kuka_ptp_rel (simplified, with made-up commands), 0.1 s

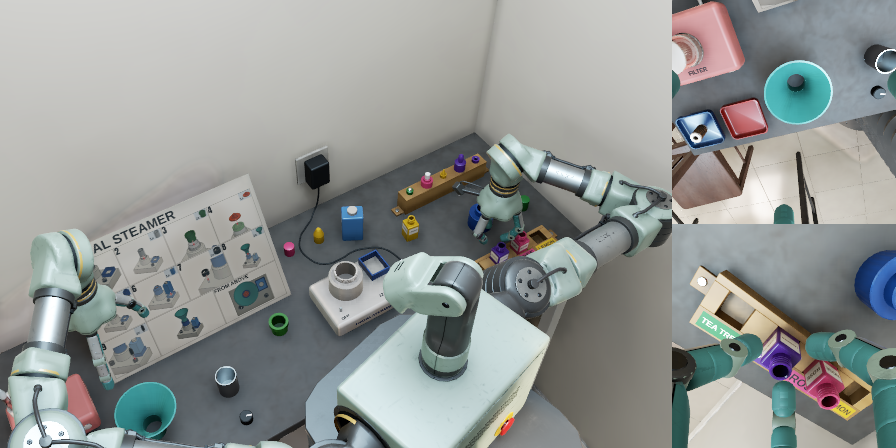R joints 121 108 -119 128 -137 117 -102, 242 -498 104, 1 0 -100, -10 -99 0, 36, tips 0 -25 146, 23 13 147, -23 13 147. L joints 111 46 -96 91 -118 123 -88, 514 286 285, 0 0 -100, 0 -100 0, 142, tips 0 82 147, 71 -41 147, -71 -41 147. Torso joints 401. Base. Camera -238 459 1378, 45 -45 -77, -72 -70 -2

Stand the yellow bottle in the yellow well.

R: PTP_REL {A1 -1.99, A2 -5.62, A3 -0.66, A4 -2.42, A5 4.00, A6 -5.46, A7 6.27}
R: GRIP(35.6)
L: PTP_REL {A1 -0.05, A2 0.06, A3 0.03, A4 0.13, A5 -0.01, A6 -0.05, A7 0.09}
